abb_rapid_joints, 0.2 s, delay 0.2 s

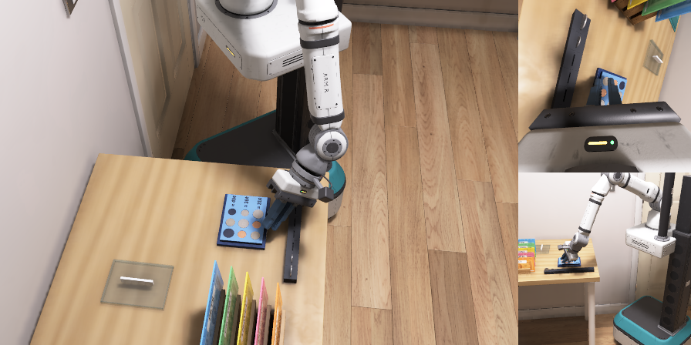R joints -78 57 98 -80 39 -113, 315 557 57, 65 10 -75, 76 -16 63, 12. Torso joints 541. Base. Camera 699 1153 1123, -32 -54 -78, -86 51 0
MoveAbsJ [-78.4,57.3,97.9,-79.8,38.9,-113.0], vmax, fine, tool0;
g_MoveTo 11.6;
Set_torso [541.1];
Set_base [0.0,0.0,0.0];

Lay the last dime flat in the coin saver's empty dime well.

MoveAbsJ [-76.8,55.5,101.2,-96.9,30.2,-85.9], vmax, fine, tool0;
